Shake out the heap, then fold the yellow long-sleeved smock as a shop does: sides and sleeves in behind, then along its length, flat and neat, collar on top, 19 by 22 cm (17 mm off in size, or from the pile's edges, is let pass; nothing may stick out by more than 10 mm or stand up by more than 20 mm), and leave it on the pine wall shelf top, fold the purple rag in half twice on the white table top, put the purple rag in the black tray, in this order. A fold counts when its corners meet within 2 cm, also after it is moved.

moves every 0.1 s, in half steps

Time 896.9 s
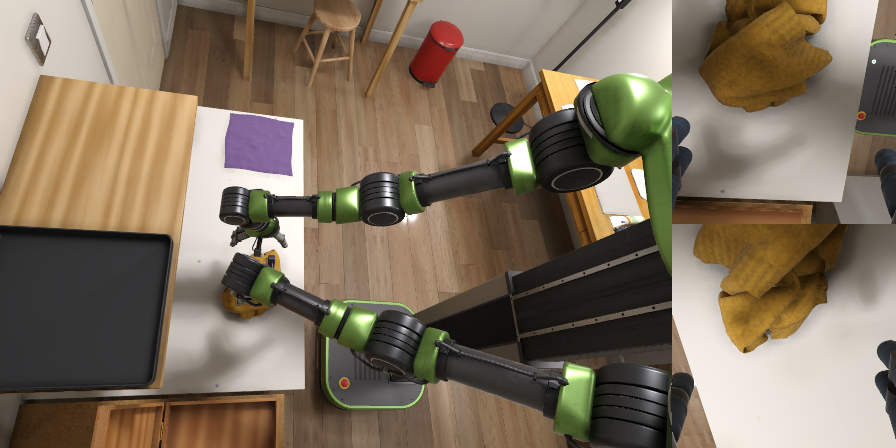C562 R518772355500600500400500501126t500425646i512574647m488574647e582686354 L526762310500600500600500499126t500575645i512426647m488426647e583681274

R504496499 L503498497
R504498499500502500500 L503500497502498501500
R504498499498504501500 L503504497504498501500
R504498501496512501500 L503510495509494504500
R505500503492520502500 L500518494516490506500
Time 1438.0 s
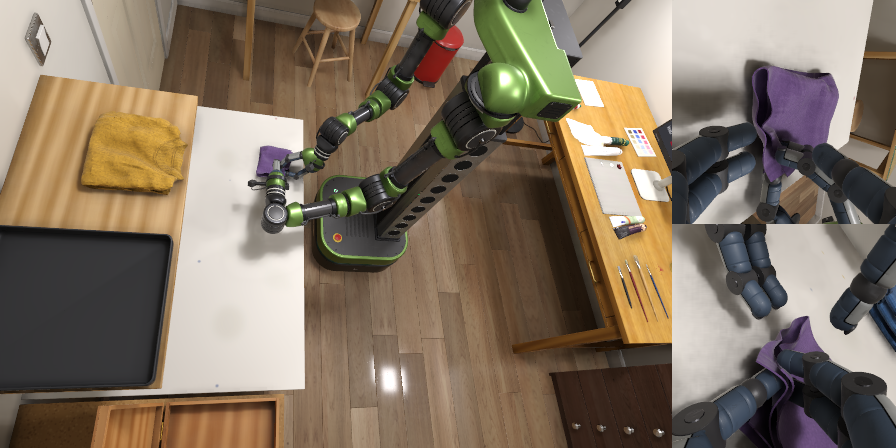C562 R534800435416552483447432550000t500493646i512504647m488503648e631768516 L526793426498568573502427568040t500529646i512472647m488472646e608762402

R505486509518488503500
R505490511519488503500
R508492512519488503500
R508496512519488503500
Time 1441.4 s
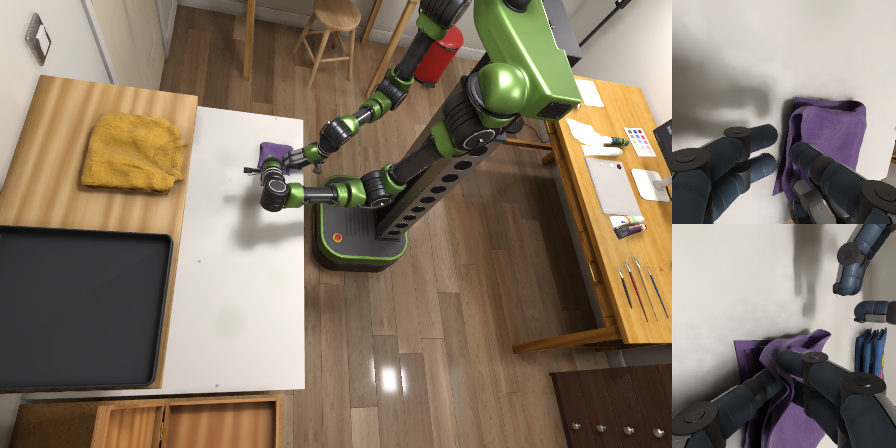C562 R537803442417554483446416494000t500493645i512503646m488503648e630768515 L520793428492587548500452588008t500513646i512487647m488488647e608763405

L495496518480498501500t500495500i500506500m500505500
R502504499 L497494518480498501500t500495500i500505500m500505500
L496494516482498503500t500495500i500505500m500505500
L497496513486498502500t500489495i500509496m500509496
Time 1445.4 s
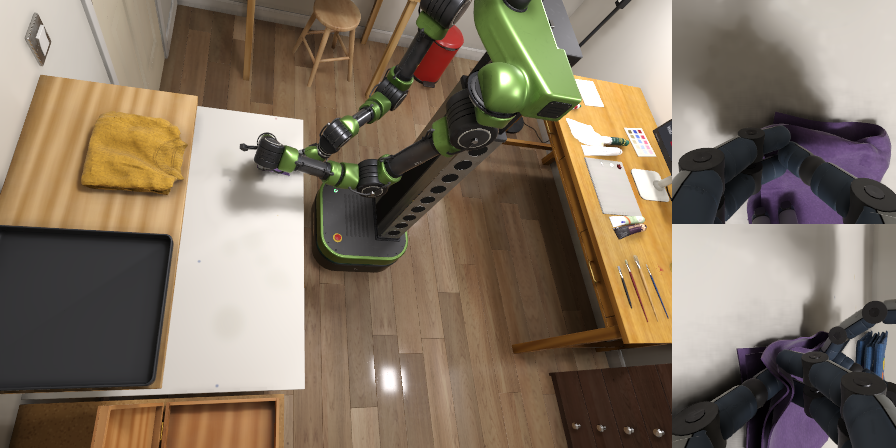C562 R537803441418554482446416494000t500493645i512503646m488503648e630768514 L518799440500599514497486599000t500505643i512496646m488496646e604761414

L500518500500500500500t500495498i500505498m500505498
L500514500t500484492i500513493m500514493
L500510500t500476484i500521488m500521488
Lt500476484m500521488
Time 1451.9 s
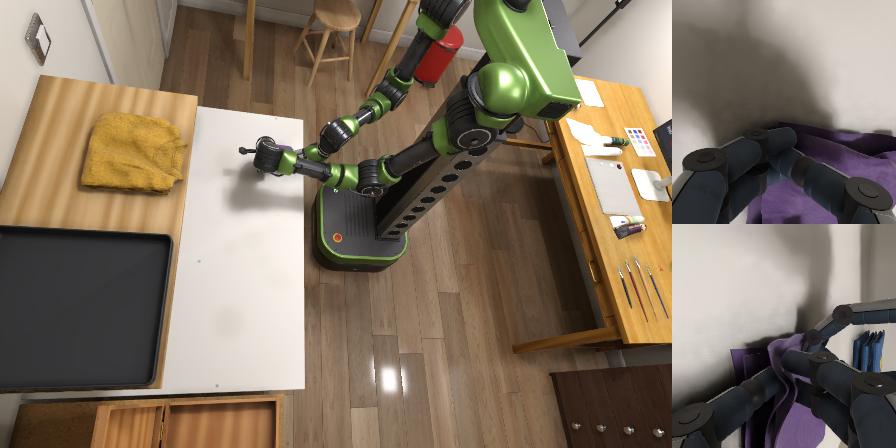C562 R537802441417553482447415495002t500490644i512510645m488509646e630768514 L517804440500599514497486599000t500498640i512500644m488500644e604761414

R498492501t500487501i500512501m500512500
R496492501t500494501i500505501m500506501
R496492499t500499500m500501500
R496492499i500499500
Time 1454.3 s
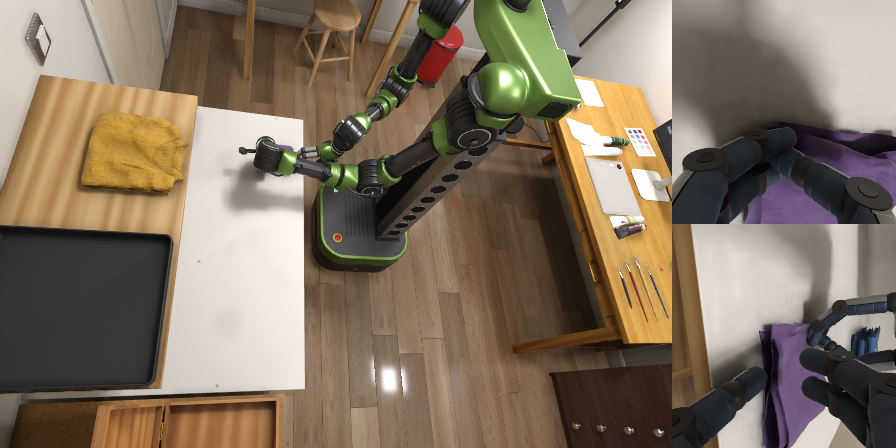C562 R548798442417553482447415495023t500479645i512520647m488520647e635769520 L517804440500599514497486599000t500498640i512500644m488500644e604761414

hold
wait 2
L502494501
L502488501
L500478500
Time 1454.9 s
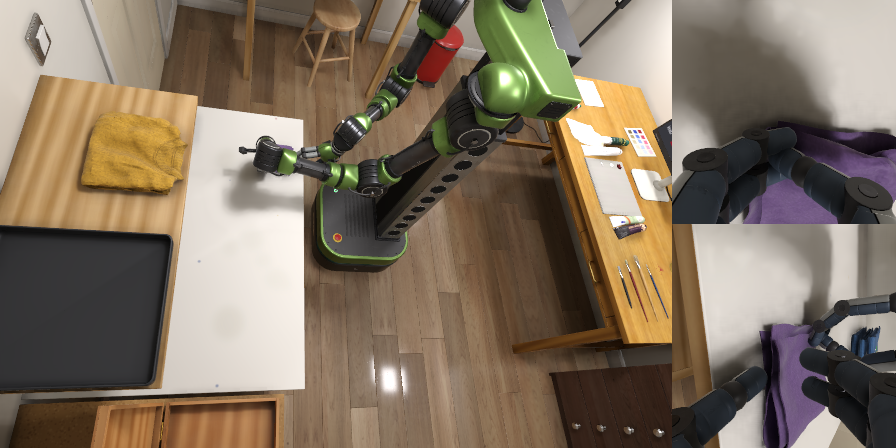C562 R548798442417553482447415495023t500479645i512520647m488520647e635769520 L517803440500599514497486599000t500498640i512500644m488500644e604761414

L500468500t500482488m500517490
L500462500t500491495i500508495m500508495
L500462500502500501500t500510502i500491500m500491500
L499466496505498505500t500523504i500479502m500479502
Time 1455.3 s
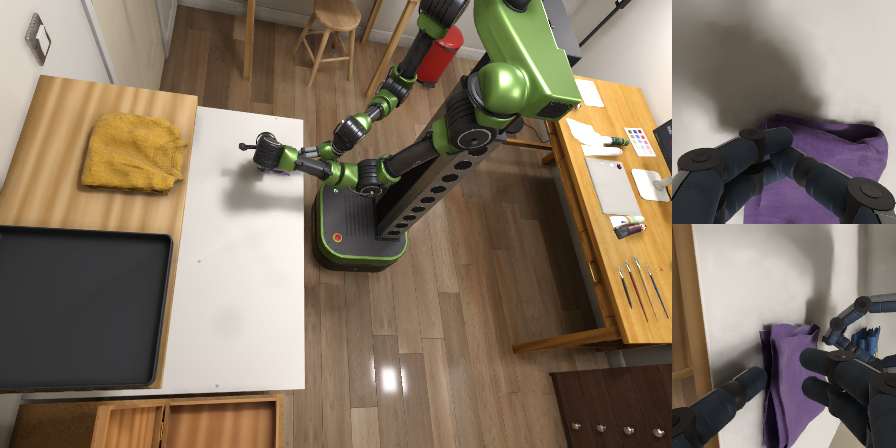C562 R548798442417553482447415495023t500479645i512520647m488520647e635769520 L517797440499599514497486599000t500500640i512496644m488497644e603761414

L496466493508498508500t500524505m500479502
L495470489509498510500t500519504i500484502
L494470485510498512500
L490472480510498512500
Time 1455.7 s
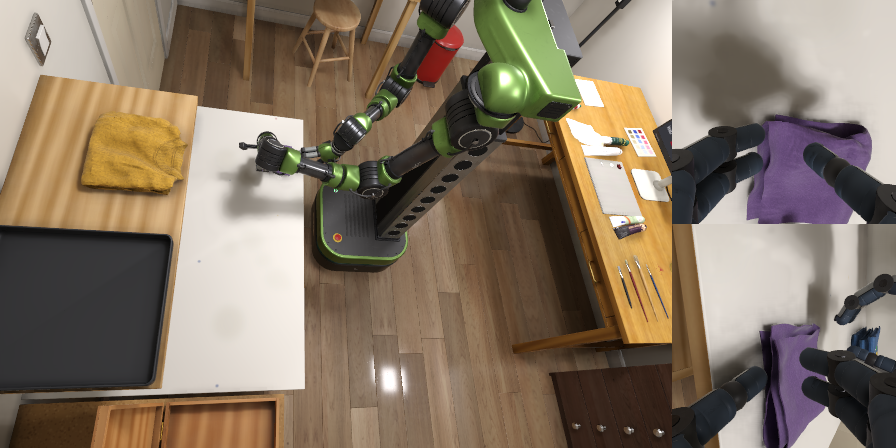C562 R548798442417553482447415495023t500479645i512520647m488520647e635769520 L516792438493598519496480598028t500523645i512478646m488478647e604761412

L487472475511498511500
L484472471511498509500t500501500
L483474467511496509500
L482476466509496510500
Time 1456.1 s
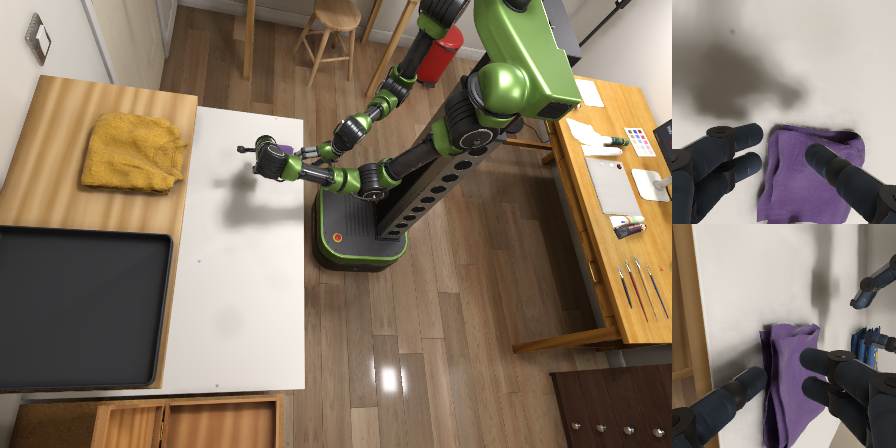C562 R548798442417553482447415495023t500479645i512520647m488520647e635769520 L513788433488596525496474596030t500524645i512477646m488477647e604761410

L482480464510496512500
L485484469
L490490478506498507500
L494494487
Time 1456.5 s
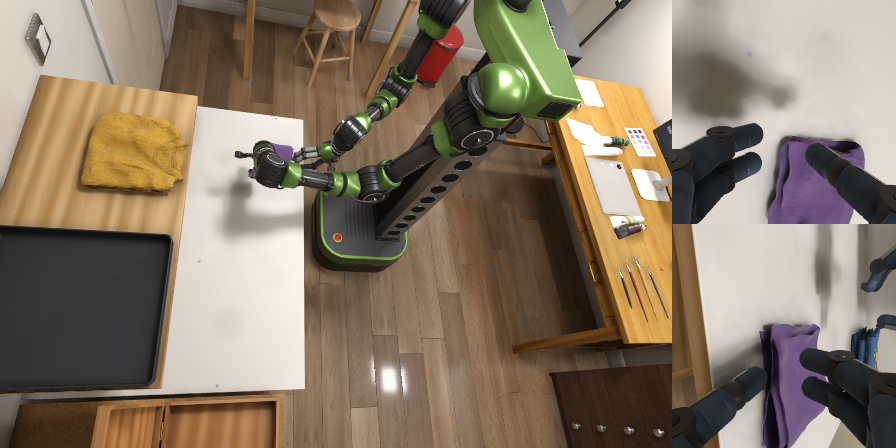C562 R548798442417553482447415495023t500479645i512520647m488520647e635769520 L510786428482594529496470595030t500524645i512477646m488477647e603761408

hold
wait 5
L503498503
hold
hold
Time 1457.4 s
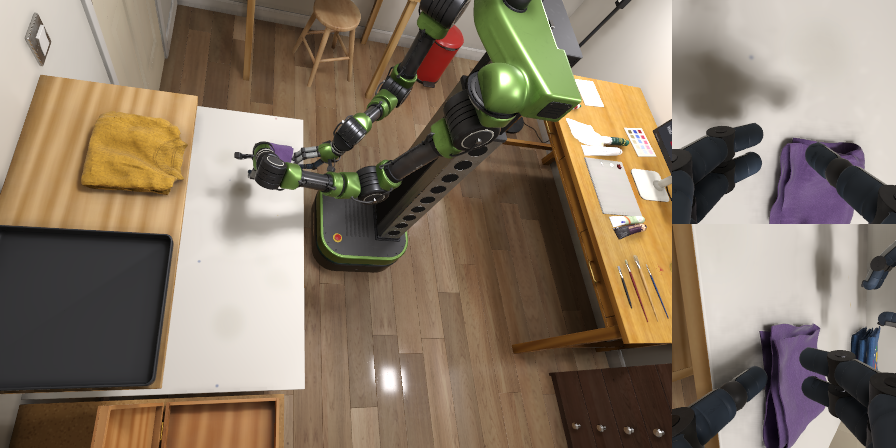C562 R548798442417553482447415495023t500479645i512520647m488520647e635769520 L510786428482594529496469595030t500524645i512477646m488477647e603761407

hold
R505498503t500496500i500504500m500504500 L500498506500502500500t500505500i500496500m500495500
R511498501t500494500i500506500m500506500 L498500509498502499500t500513500i500487500m500487500
R519498503498498499500 L495502518493504498500t500515500i500485500m500485500
R526498505496496499500 L492504525491506496500
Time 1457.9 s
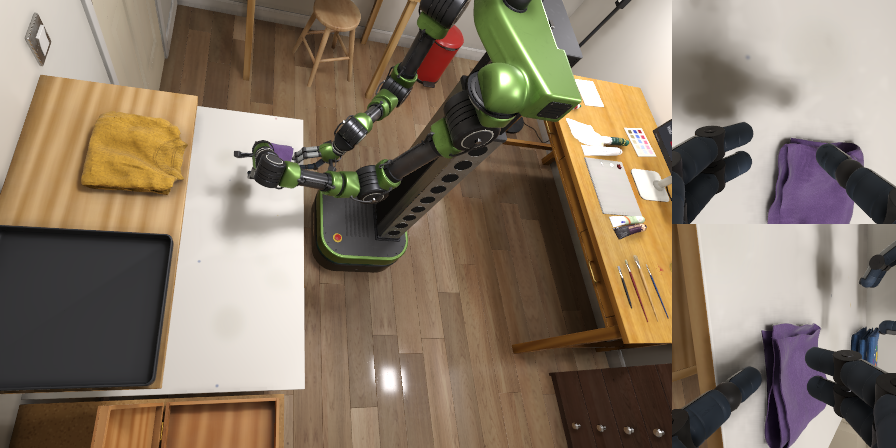C562 R549798442417553482447415495033t500474645i512524647m488524647e636769521 L509786429483594529497471596050t500535645i512467647m488467647e602760408

R533498505496494499500 L490506532488510495500
R535498507494494500500i500501500m500501500 L487508537486512495500
R537498506493494498500 L488510539486512494500
R535500507493496498500 L488510541484512494500
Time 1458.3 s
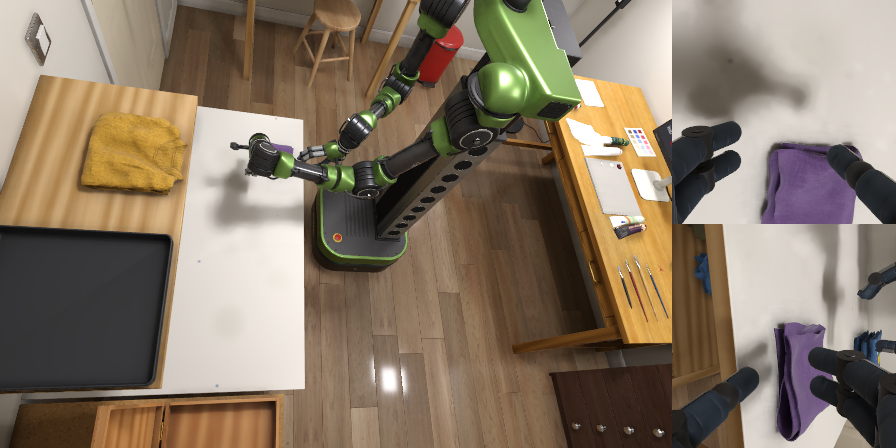C562 R555798443418553478446416496035t500473645i512526647m488526647e639769525 L507787434487597523502478597061t500540645i512462646m488462647e598758410

R530498504493496498500 L492510539484512494500
R526500503493496498500t500496500i500504500m500504500 L495512541484512494500
R521500502493494498500 L495512543486510494500
R519504501 L498514544486510494500
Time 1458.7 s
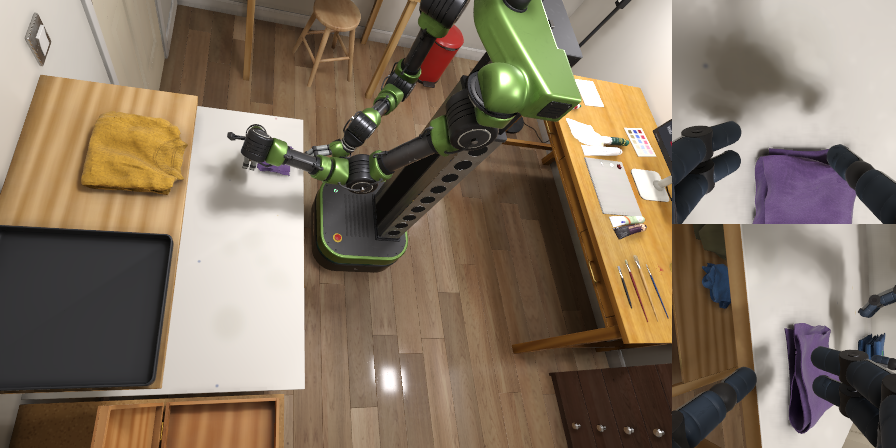C562 R559798444420553474445416498040t500471646i512528647m488528647e641769529 L506790441492599514508486599061t500540645i512461646m488462647e593756414

R515508502496496499500 L498514546484510494500
R513512501t500499500 L501516548484512494500
R511516501496498499500 L500516546484510494500
R511520501 L501518539484510494500
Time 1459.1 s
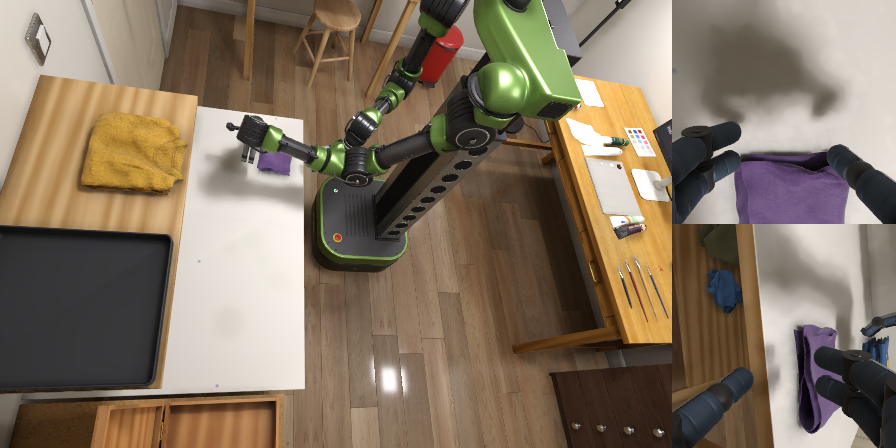C562 R561800444420553471445417499043t500469646i512530647m488530647e643769531 L505793448497600506513495599061t500540645i512461646m488462647e589753419

R510518499 L502520529486508494500
R508516498498498499500 L502524516490508494500
R507514496 L504530507
R507514494 L505534503498502499500
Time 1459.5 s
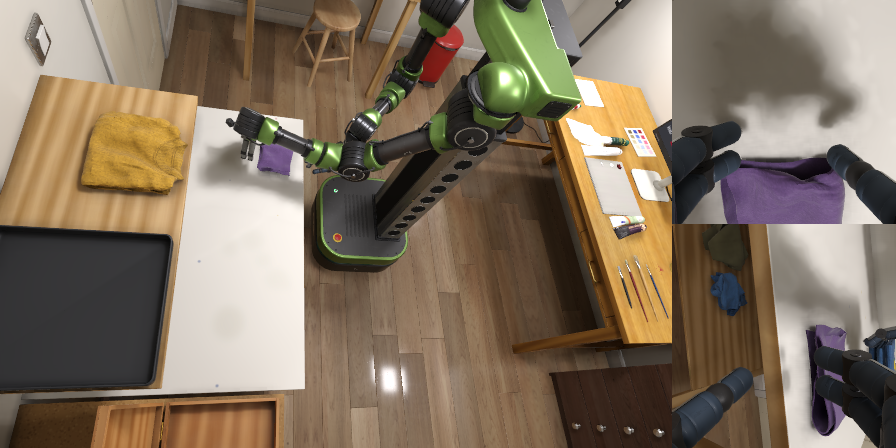C562 R562803444421553470444417499043t500469646i512530647m488530647e643768532 L505797451500600499518501598061t500540645i512461646m488462647e587752421

R507512494 L506536500
R506510492 L506534500
L506528500
R503504495 L504520501
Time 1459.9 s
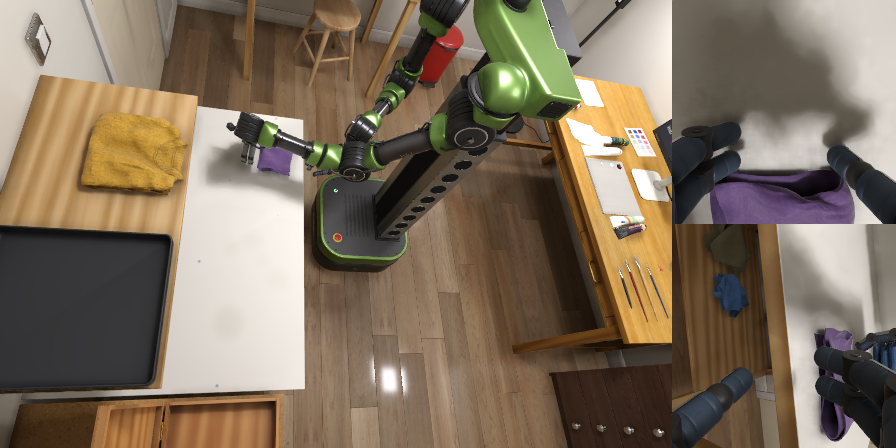C562 R563805442421553470444417499043t500469646i512530647m488530647e643768532 L506802451501600499518501598061t500540645i512461646m488462647e588752422

hold
hold
hold
hold
L504498499
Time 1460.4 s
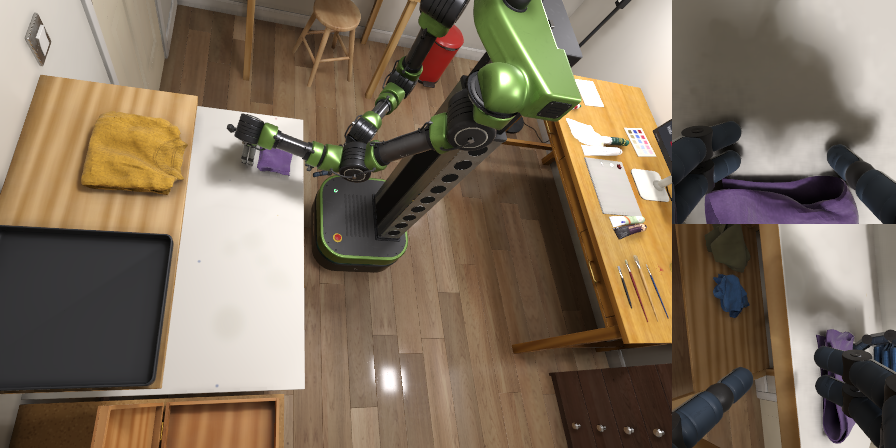C562 R563805442421553470444417499043t500469646i512530647m488530647e643768532 L506804452500600499518501598061t500540645i512461646m488462647e588752421

L506498498
L510498497
L513498496
L516498498
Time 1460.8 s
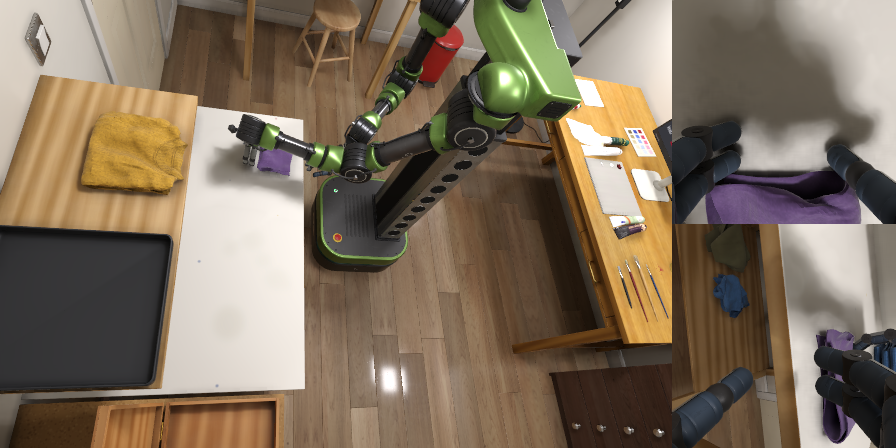C562 R563805442421553470444417499043t500469646i512530647m488530647e643768532 L508804451500600499518501598061t500540645i512461646m488462647e589753421

L518498497
L518498499
L518500499
L516498500
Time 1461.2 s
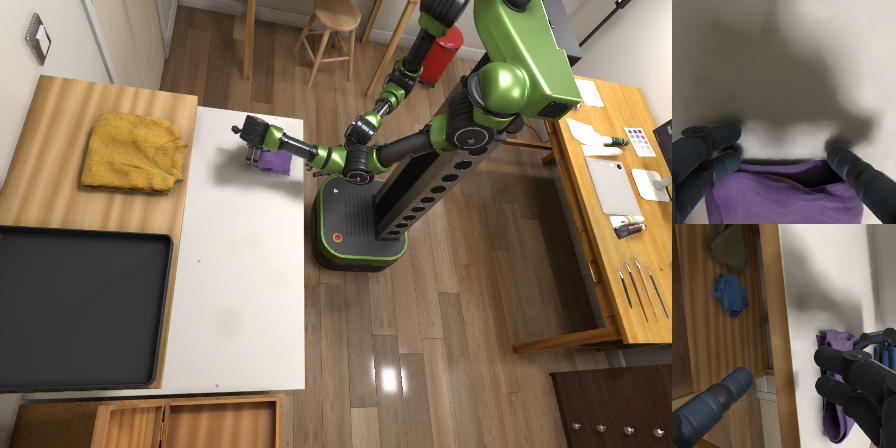C562 R563805442421553470444417499043t500469646i512530647m488530647e643768532 L510804451500600499518501598061t500540645i512461646m488462647e592755421

L519498501
L519498501
L519500501
L519500501
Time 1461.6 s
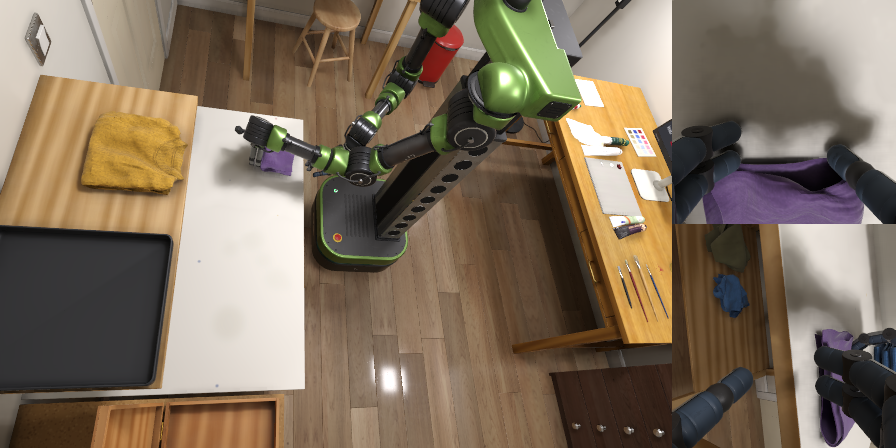C562 R563805442421553470444417499043t500469646i512530647m488530647e643768532 L513804451500600499518501598061t500540645i512461646m488461647e594756421

L519498501
L519498501
L516498500
L513498501
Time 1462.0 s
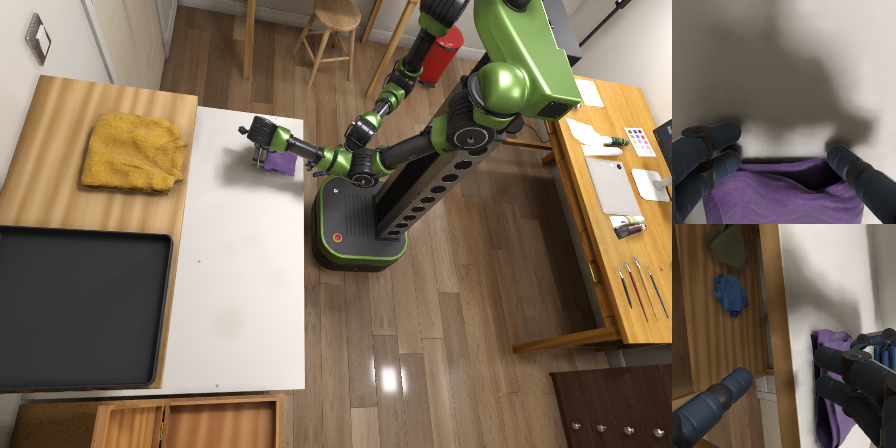C562 R563805442421553470444417499043t500469646i512530647m488530647e643768532 L516804451500600499518501598061t500540645i512461646m488461647e597758420

L511500501
hold
hold
hold
L502498499
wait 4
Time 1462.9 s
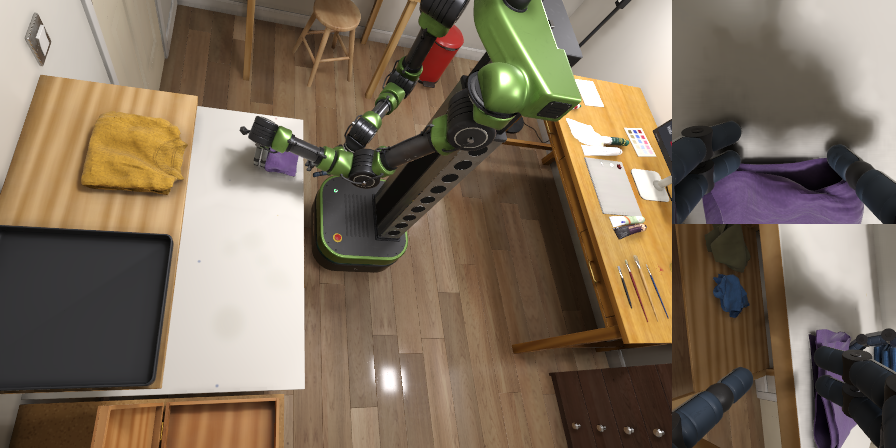C562 R563805442421553470444417499043t500469646i512530647m488530647e643768532 L517804451500600499518501598061t500540645i512461646m488461647e598758420

L502498499
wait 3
L506500498
L510500499
L515498500
L515498500
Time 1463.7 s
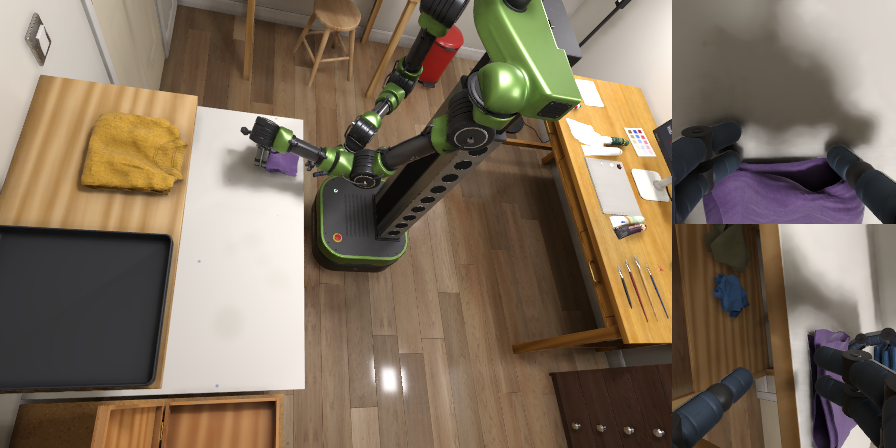C562 R563805442421553470444417499043t500469646i512530647m488530647e643768532 L518804451500600499518501598061t500540645i512461646m488461647e599759420

L515498500
L516498500
L517498502
L517500502
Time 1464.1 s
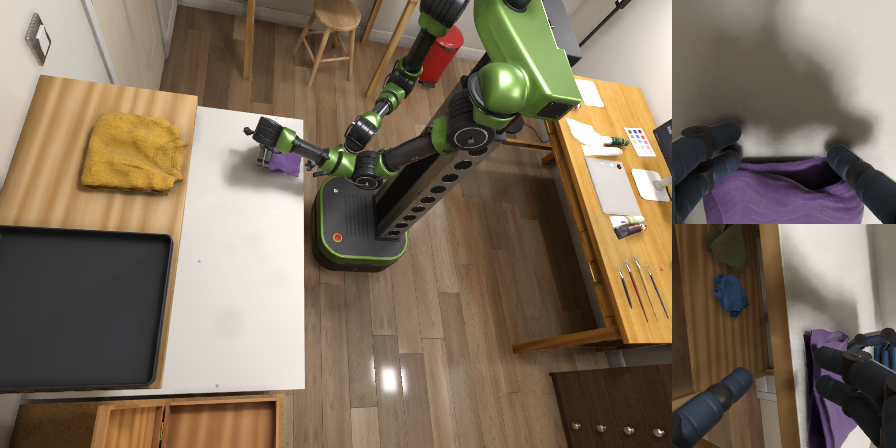C562 R563805442421553470444417499043t500469646i512530647m488530647e643768532 L520804451500600499518501598061t500540645i512461646m488461647e601760420

L517500502
L516498500
L516498500
L513498501
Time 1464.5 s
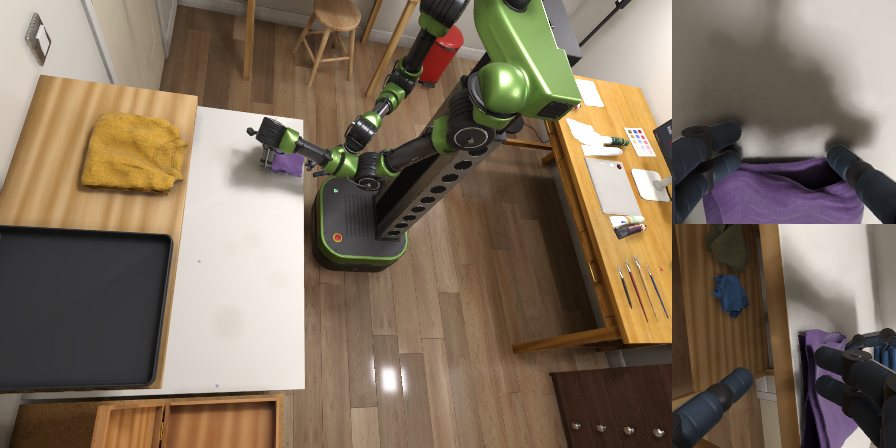C562 R563805442421553470444417499043t500469646i512530647m488530647e643768532 L522804451500600499518501598061t500540645i512461646m488461647e603761420

L511500501
hold
hold
L502498499
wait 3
L504498501
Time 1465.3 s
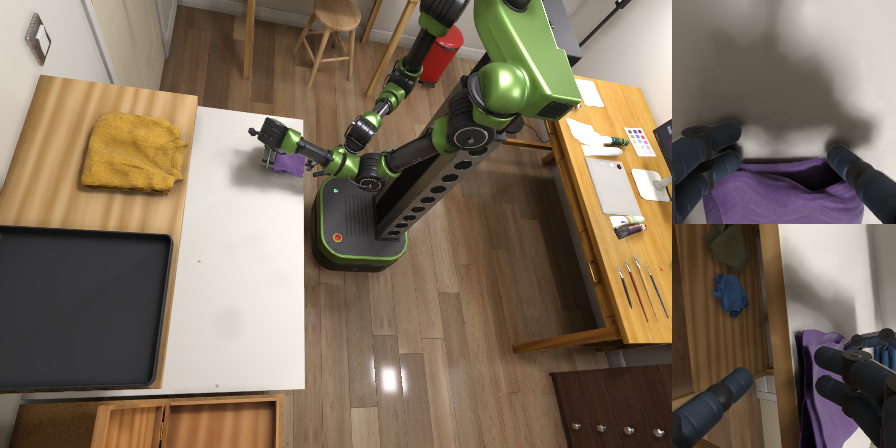C562 R563805442421553470444417499043t500469646i512530647m488530647e643768532 L523804451500600499518501598061t500540645i512461646m488461647e604761420

L511498501
L515498500
L516498500
L516498500
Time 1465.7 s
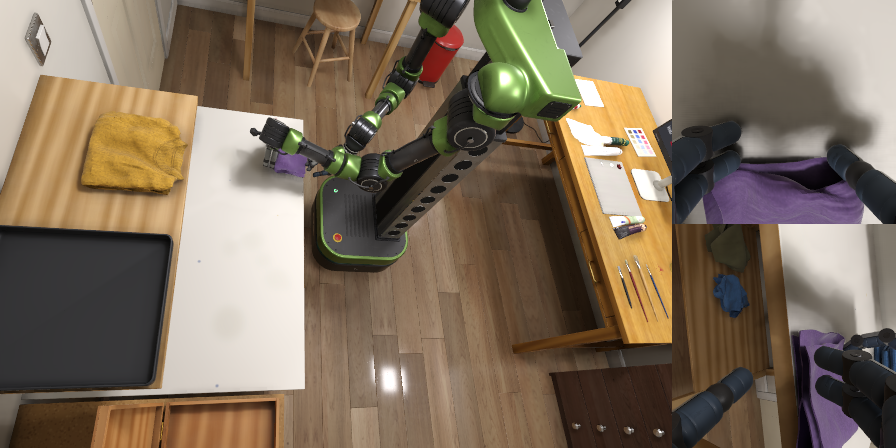C562 R563805442421553470444417499043t500469646i512530647m488530647e643768532 L525804451500600499518501598061t500540645i512461646m488461647e606762419

L517500502
L517500502
L515500502
L516498500
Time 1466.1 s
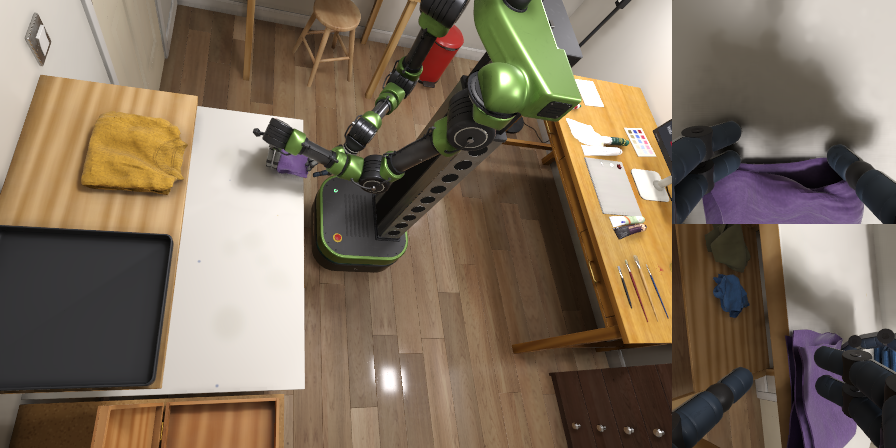C562 R563805442421553470444417499043t500469646i512530647m488530647e643768532 L527804451500600499518501598061t500540645i512461646m488461647e608763419

L516498500
L516498500
L517500502
L517500502
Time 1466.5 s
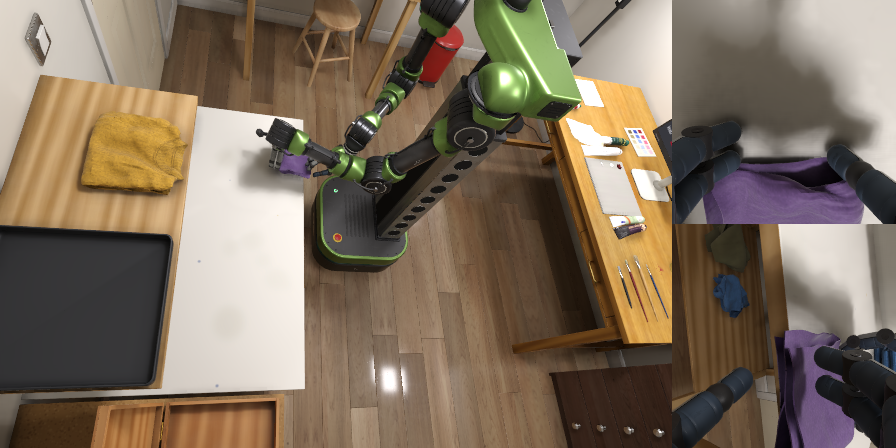C562 R563805442421553470444417499043t500469646i512530647m488530647e643768532 L530804451500600499518501598061t500540645i512461646m488461647e610764419

hold
L510498499
L506498500
hold
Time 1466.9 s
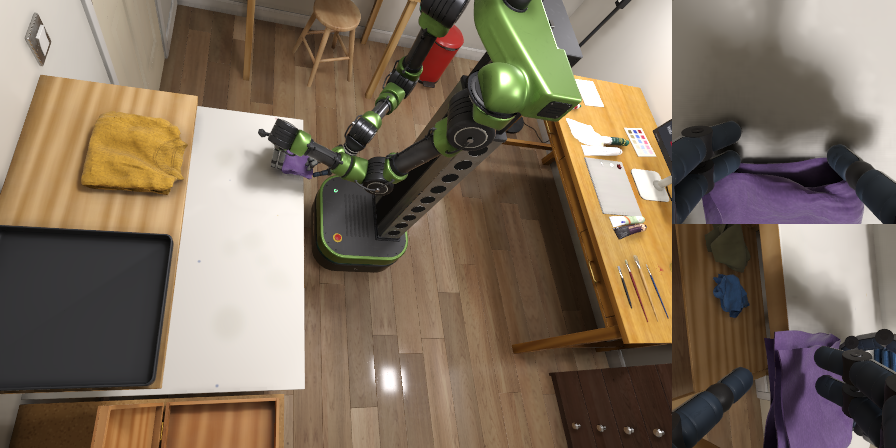C562 R563805442421553470444417499043t500469646i512530647m488530647e643768532 L532804451500600499518501598061t500540645i512461646m488461647e612764419

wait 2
R500500500501500502500
R499504502
R493508504502498501500
R489512505504498501500
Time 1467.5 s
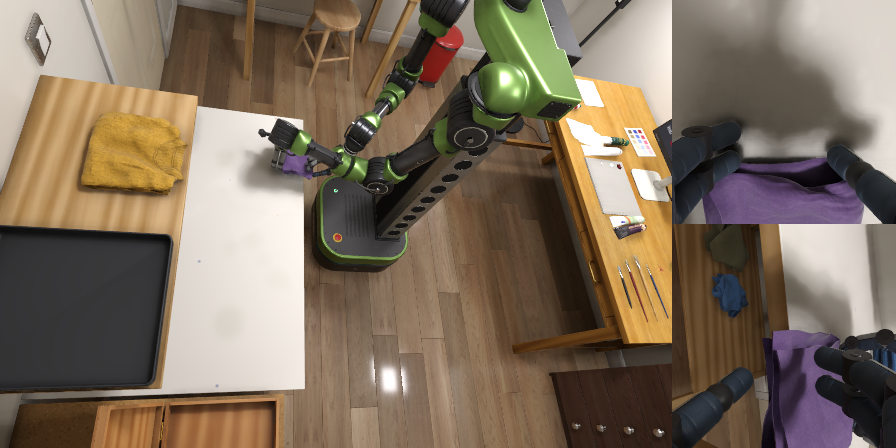C562 R562806442421553470445417499043t500469646i512530647m488530647e643768532 L532804451500600499518501598061t500540645i512461646m488461647e612764419

R487510504504498501500
R484506502
R484502500502498501500
R482500501
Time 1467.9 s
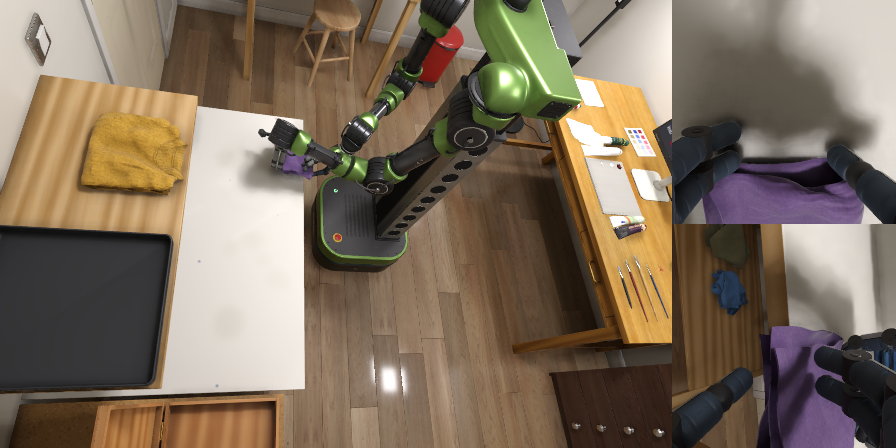C562 R560807443421553470445417497043t500469646i512530647m488530647e642769530 L532804451500600499518501598061t500540645i512461646m488461647e612764419

R480500501
R480498501
R483498498
R489498499t500503500i500497500m500497500
